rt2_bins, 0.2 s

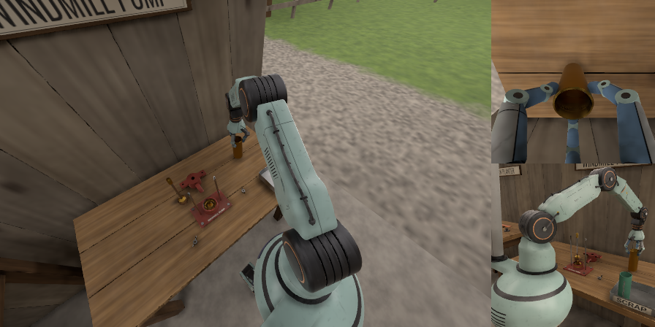R 573 -227 137, 0 0 -100, 50 87 0, 51, tips 0 -33 146, 29 17 146, -29 16 146. Base. Camera 30 161 796, 47 -39 -79, -64 -77 0

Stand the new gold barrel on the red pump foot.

0 127 154 147 128 128 128 191 128 128 128 128 128 128 128 128 128 128 128 128
